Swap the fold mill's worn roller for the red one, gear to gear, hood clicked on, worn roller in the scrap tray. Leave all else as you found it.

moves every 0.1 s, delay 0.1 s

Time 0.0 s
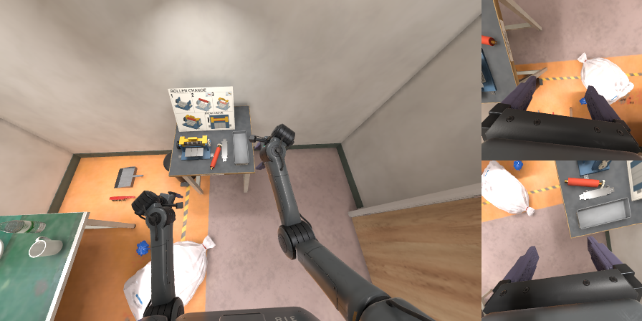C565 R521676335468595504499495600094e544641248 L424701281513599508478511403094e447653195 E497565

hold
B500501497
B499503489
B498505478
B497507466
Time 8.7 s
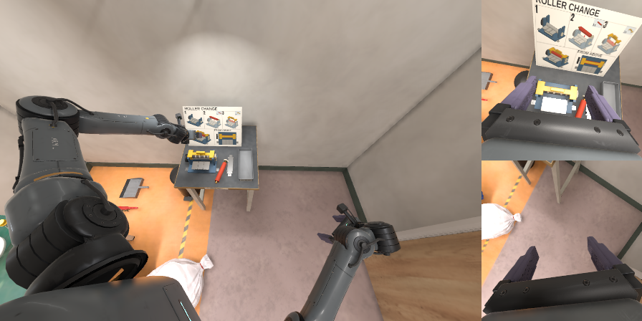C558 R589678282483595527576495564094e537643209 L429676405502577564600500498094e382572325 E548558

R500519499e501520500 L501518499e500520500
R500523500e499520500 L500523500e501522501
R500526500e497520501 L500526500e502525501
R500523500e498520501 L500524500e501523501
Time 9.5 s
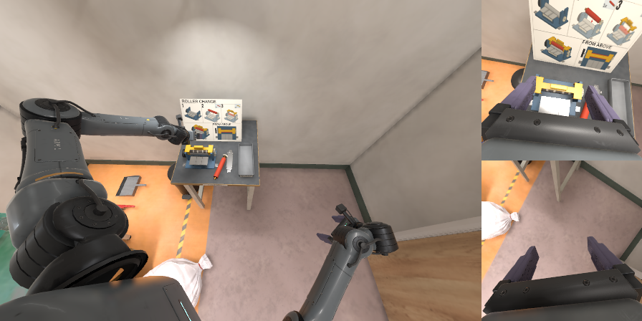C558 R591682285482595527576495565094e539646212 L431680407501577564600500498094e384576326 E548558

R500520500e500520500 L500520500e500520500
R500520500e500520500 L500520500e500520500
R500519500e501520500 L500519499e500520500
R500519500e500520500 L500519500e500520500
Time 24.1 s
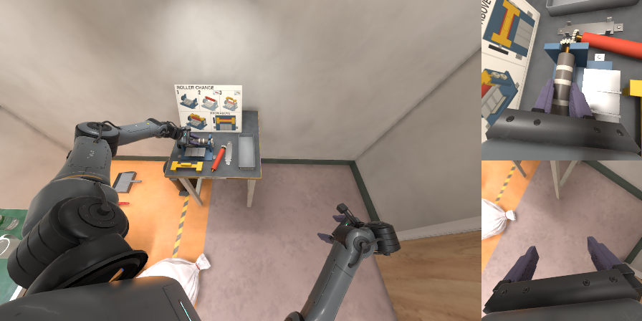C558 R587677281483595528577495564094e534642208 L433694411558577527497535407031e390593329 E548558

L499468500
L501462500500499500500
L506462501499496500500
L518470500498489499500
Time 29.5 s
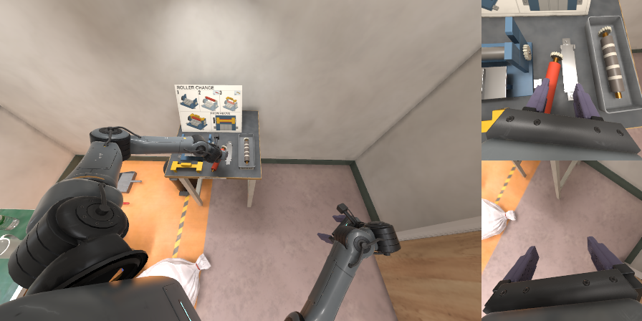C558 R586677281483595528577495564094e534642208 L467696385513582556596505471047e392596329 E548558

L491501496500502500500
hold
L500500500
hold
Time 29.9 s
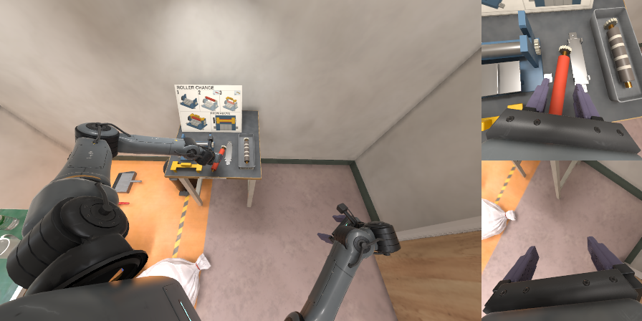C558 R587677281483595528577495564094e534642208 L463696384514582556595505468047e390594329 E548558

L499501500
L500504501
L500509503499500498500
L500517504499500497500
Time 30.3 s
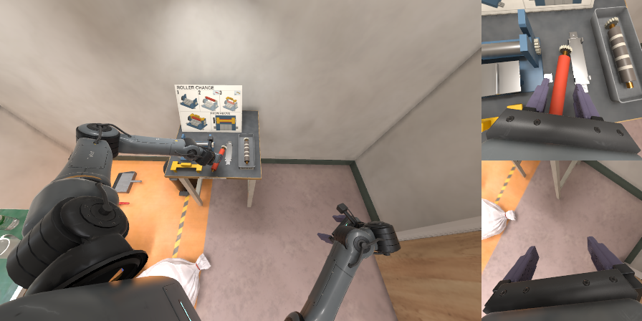C558 R587677281483595528577495564094e534642208 L463698384515582555595504468047e391595328 E548558

L500522505499500497500
L501523505
L502520506500500499500
L502514504500500499500
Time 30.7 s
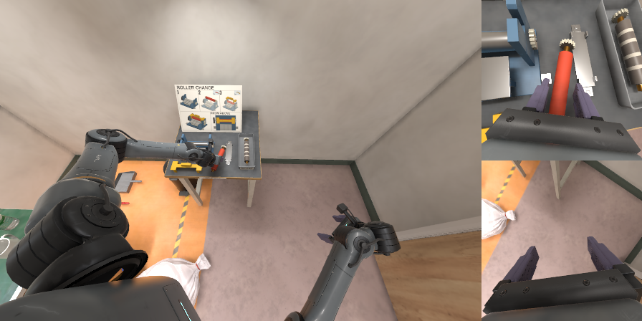C558 R587677281483595528577495564094e534642208 L464708387518582554595500468047e394602328 E548558

L501508502500500499460
L499504501500500500460
L500502501500500500460
L500501500
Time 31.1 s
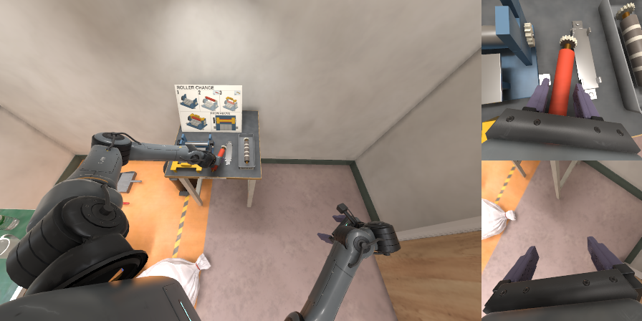C558 R587677281483595528577495564094e534642208 L464710387518582554595500468035e395603327 E548558

L500500500500500500465
hold
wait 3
L500498500
L500493500
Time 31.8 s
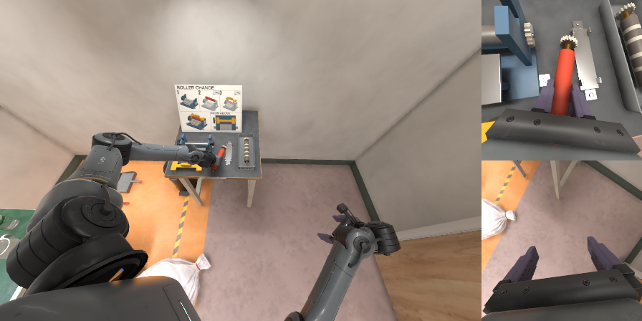C558 R587677281483595528577495564094e534642208 L464710387518582554595500468031e395603327 E548558

L500485501
L499476502500501500500
L497465503500503501500
L494458505501507502500
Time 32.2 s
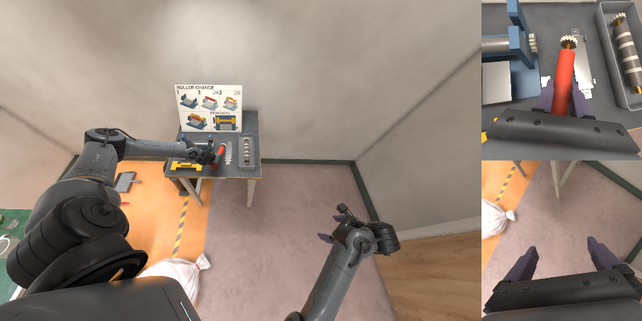C558 R587677281483595528577495564094e534642208 L463700388519582554594501466031e391596328 E548558

L489456509502513503500
L484459513502518504500
L479468516503523506500
L477479518505526506500
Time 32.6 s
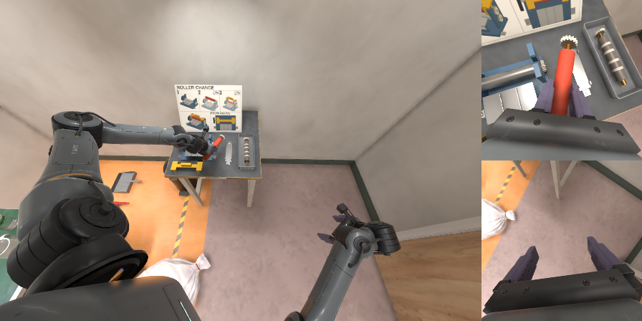C558 R587677281483595528577495564094e534642208 L456683393527582551582508443031e384580328 E548558

L475489518506527505500
L475494518506527505500
L475497518506527505500
L475499518507527504500
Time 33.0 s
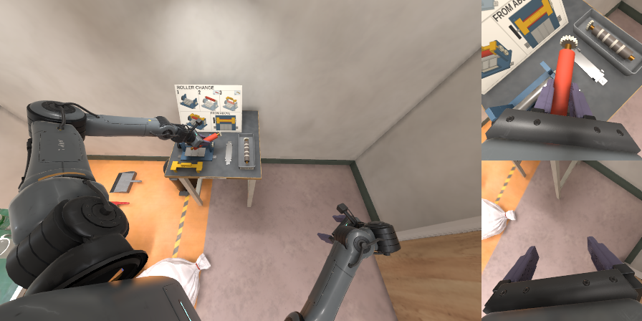C558 R587677281483595528577495564094e534642208 L446680401541580543551520416031e381574326 E548558

L475501517508527503500
L476502517508527503500
L478504515507524502500
L482506513506520501500
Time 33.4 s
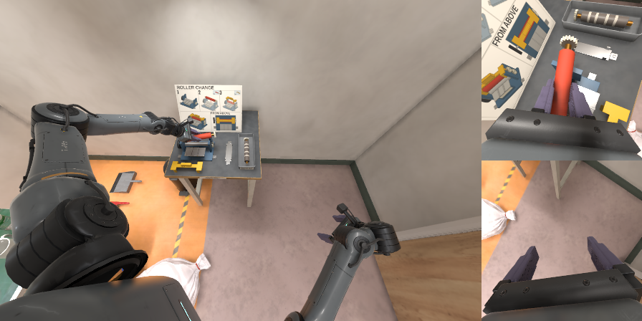C558 R587677281483595528577495564094e534642208 L435681408553578533513531406031e382578327 E548558

L487508509504514500500
L491508506503509500500
L495506503502505500500
L498504502
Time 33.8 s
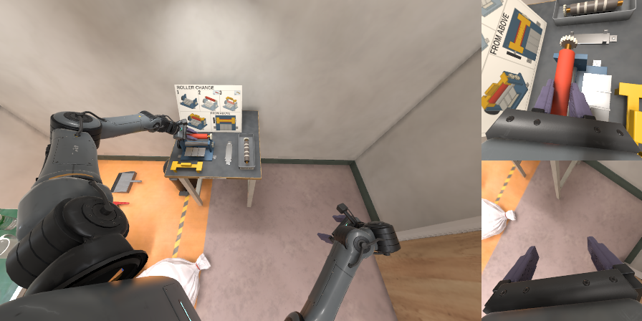C558 R587677281483595528577495564094e534642208 L431685411558576528498536407031e385584328 E548558

hold
L500500500500500500500
hold
hold
hold
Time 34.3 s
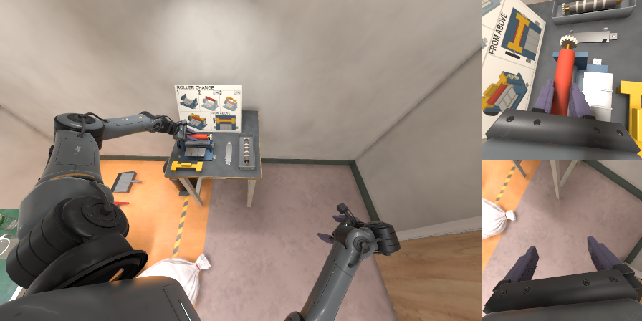C558 R587677281483595528577495564094e534642208 L431685411558576528498536407031e385585328 E548558

L500501500
L499502501
L499504500
L500504500
L500505500
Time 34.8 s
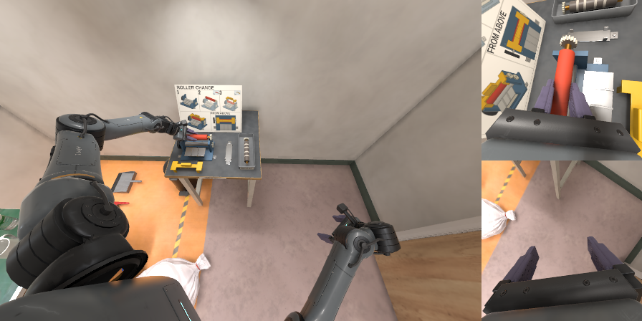C558 R587677281483595528577495564094e534642208 L430687411558576528498536407031e386586328 E548558

L500505500
L500505500
L500505501
L500505501
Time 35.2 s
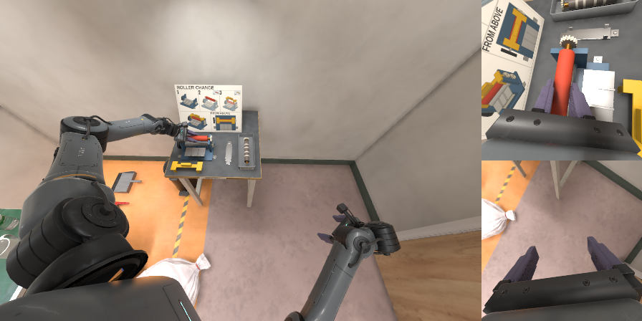C558 R587677281483595528577495564094e534642208 L431689411558576528498536407031e387589328 E548558

L500505500
L500505500
L500505500
L500505500
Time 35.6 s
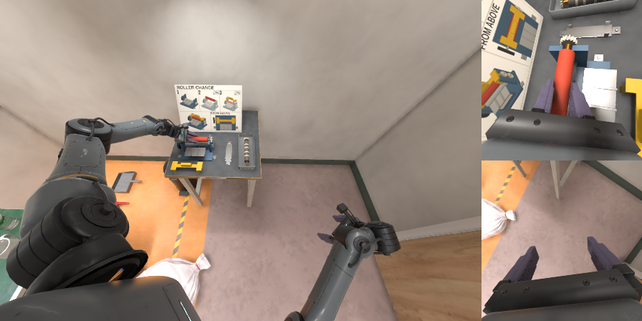C558 R587677281483595528577495564094e534642208 L431692411558576528497536407031e388591328 E548558

L500505500
L500505500
L500505500
L500505500
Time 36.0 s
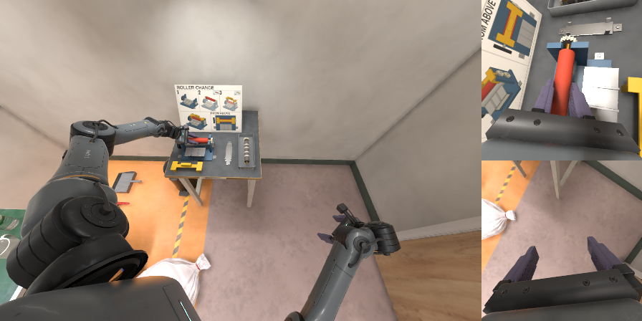C558 R587677281483595528577495564094e534642208 L431694411558576528497536407031e389593328 E548558

L500505500500500500516
hold
L500501500
hold
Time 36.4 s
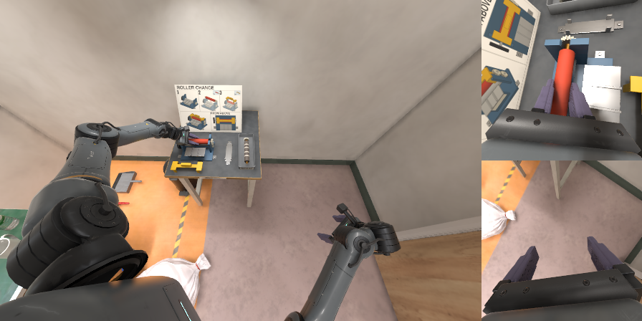C558 R587677281483595528577495564094e534642208 L431696411558576528497536407031e390594328 E548558

hold
hold
hold
hold
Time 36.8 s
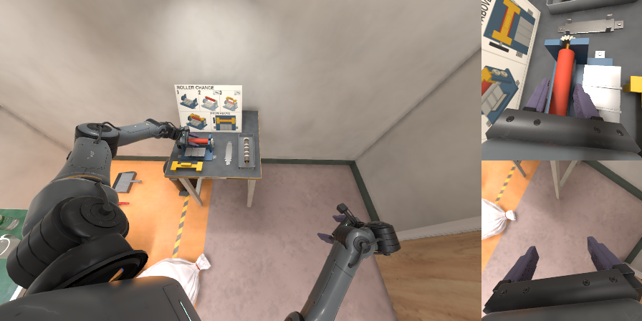C558 R587677281483595528577495564094e534642208 L431696411558576528497536407047e390594328 E548558

hold
hold
L499496499
L498491497
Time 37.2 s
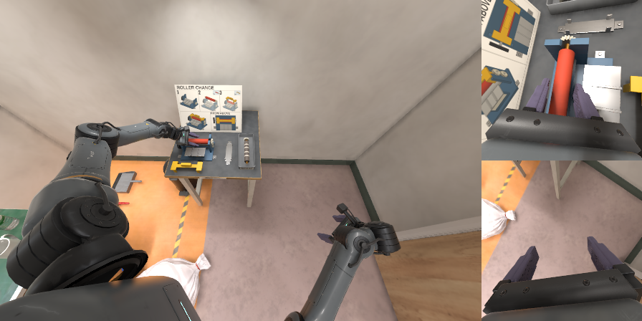C558 R587677281483595528577495564094e534642208 L431696411558576528497536407047e389594328 E548558

L496485493499497500500
L495482489498493500535
L495483485497486499500
L495487483496480498500
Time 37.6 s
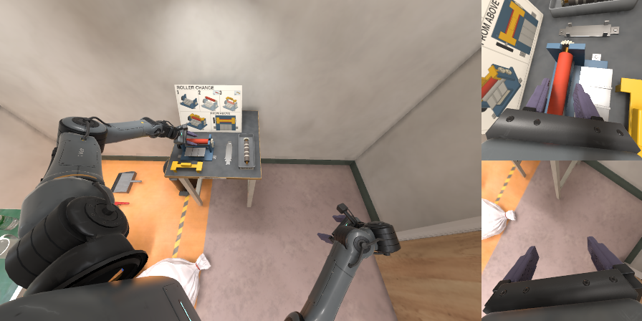C558 R587677281483595528577495564094e534642208 L429689407556577531505534406047e382582326 E548558

L495491481494475497500
L494494480494473496500
L494497480495473495500
L493499479495472495500
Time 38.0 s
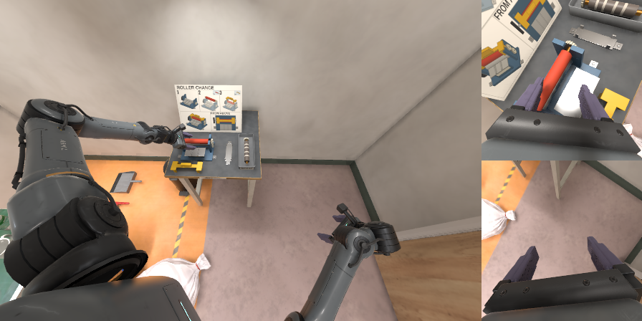C558 R587677281483595528577495564094e534642208 L426685399545578544542526413082e379569325 E548558

L493501479495472495500
L493502479496473495500
L493503478497473494500
L493505477497472494500
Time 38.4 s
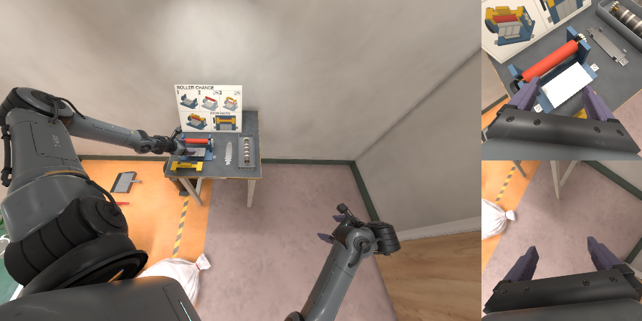C558 R587677281483595528577495564094e534642208 L423686389530578555576516437082e379564324 E548558

L493507477498472494500
L493509477499473493500
L493510477500474493500
L494510479500477495500
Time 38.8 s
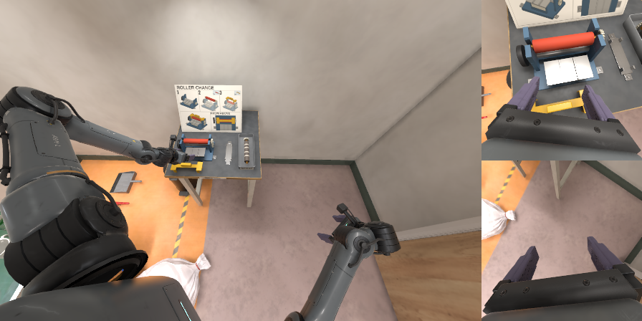C558 R587677281483595528577495564094e534642208 L420689379513577562596505473082e378566324 E548558

L496508484500483496500
L497505491500489497500
L498503496500495499500
hold
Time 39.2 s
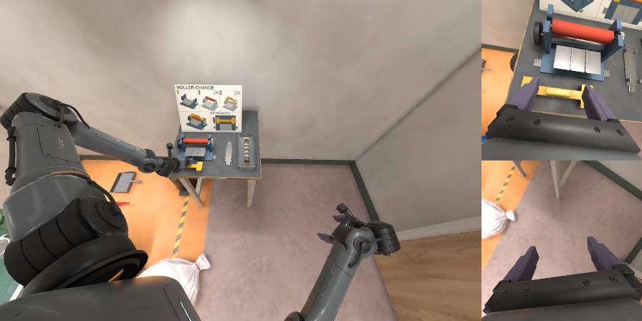C558 R587677281483595528577495564094e534642208 L418692373503577564600500496082e378569324 E548558

hold
hold
L500505501
L500511500
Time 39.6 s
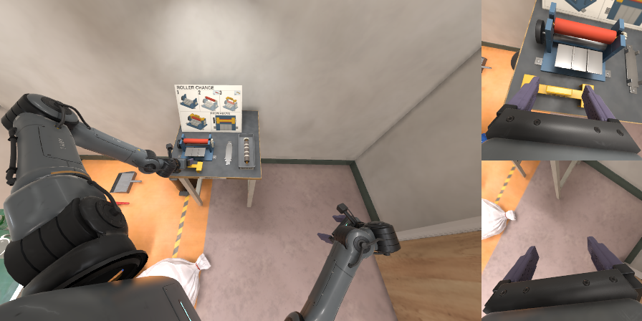C558 R587677281483595528577495564094e534642208 L418693373502577564600500496082e379570324 E548558

L500517500500499500500
L500520500
L500517500
L499511500500500500460
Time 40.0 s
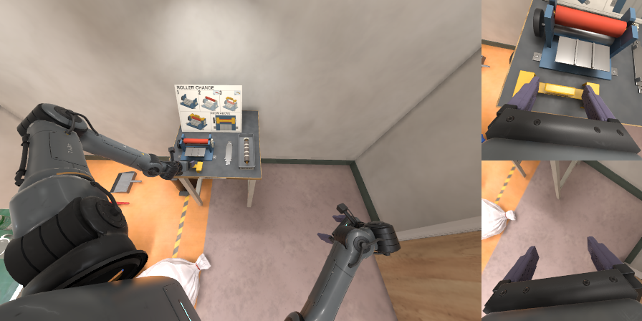C558 R587677281483595528577495564094e534642208 L418701373502577564600500497082e379577325 E548558

L499505500500500500460
L500502500500500500460
hold
hold
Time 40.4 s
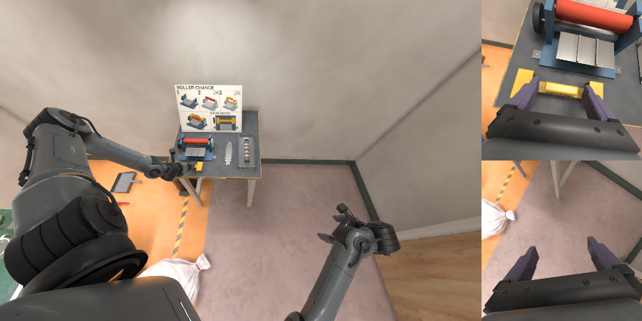C558 R587677281483595528577495564094e534642208 L418702373502577564600500497072e379579324 E548558

L500500500500500500460
L500500500500500500460
L500500500500500500490
L500500500500500500490
L500500500500500500490
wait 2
L500494500
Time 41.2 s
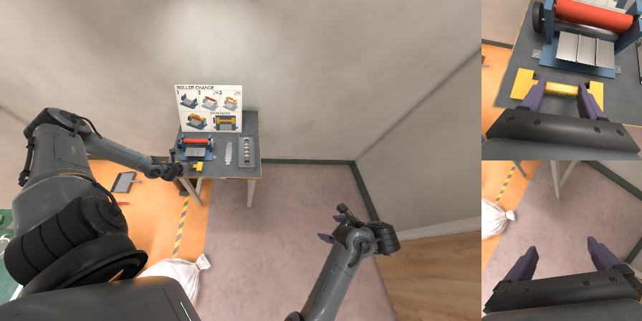C558 R587677281483595528577495564094e534642208 L418702373502577564600500497059e379579324 E548558

L500486500
L500472502
L500460503
L502454509
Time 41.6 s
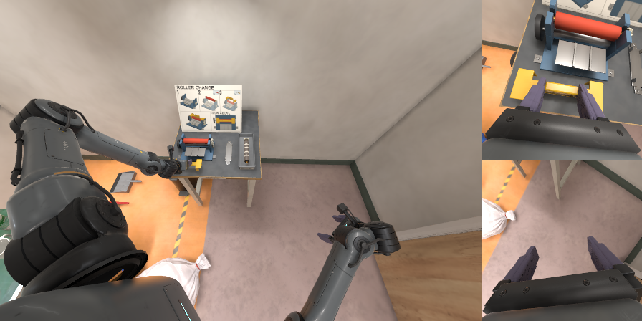C558 R587677281483595528577495564094e534642208 L418691374502577564600500497059e378568324 E548558

L504454516e495463492
L508461528e496477493
L511472539
L513484547
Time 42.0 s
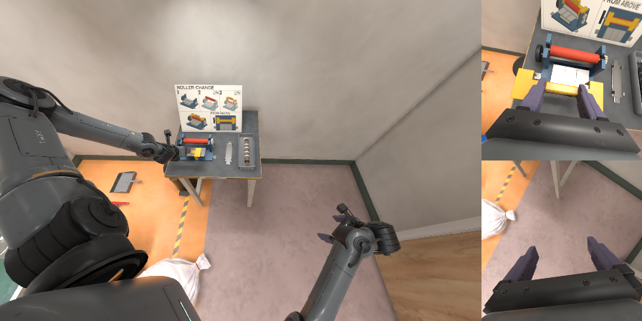C558 R587677281483595528577495564094e534642208 L421674385502577564600500497059e377557322 E548558

L515493550
L514500548
L513503543
L509507531
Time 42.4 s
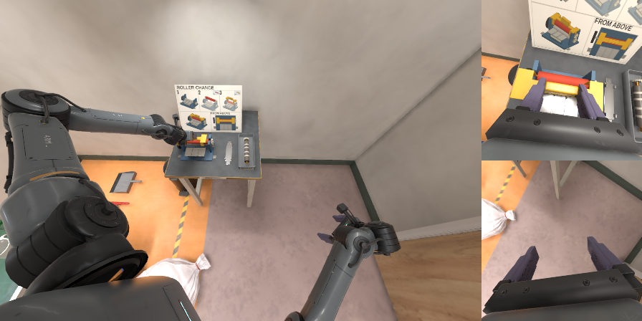C558 R587677281483595528577495564094e534642208 L428673406502577564600500497059e380569326 E548558

L505510519
L502509509
L501506503
L500503501
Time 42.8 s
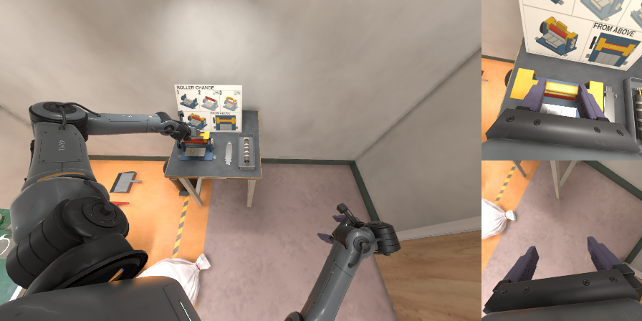C558 R587677281483595528577495564094e534642208 L429677411502577564600500497059e382576327 E548558

L500501500
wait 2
L500500500
L500501500
L500503500
L500504500
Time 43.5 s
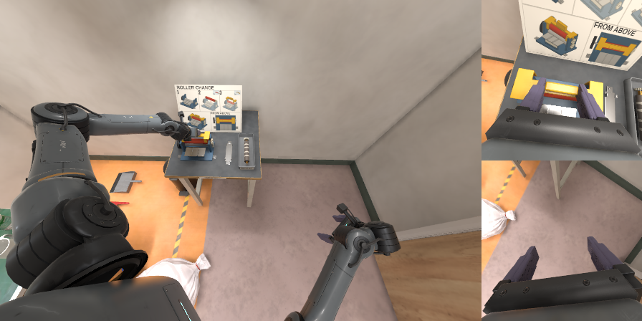C558 R587677281483595528577495564094e534642208 L429678411502577564600500497059e382576327 E548558

L500505500
L500505500
L500506500
L500506500
